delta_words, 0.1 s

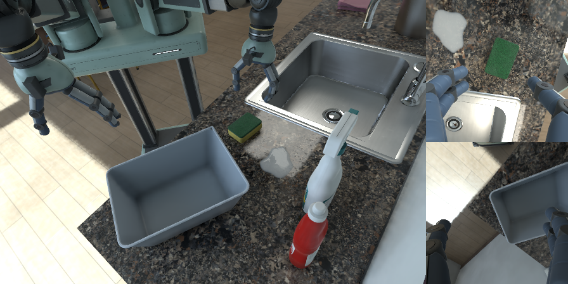R -321 343 377, 0 100 0, 99 0 10, 126, tips 0 -75 146, 12 74 147, -12 74 147. L 48 491 599, -16 97 -18, -85 -4 53, 83, tips 0 52 146, 12 -48 147, -12 -48 147. Camera 639, -10 75 65, 99 13 0

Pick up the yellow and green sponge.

R right 0 L left 23 down 52 near 10 tipnear 5 cw 13 tipleft 2 open 1t500499499i500498500m500498500
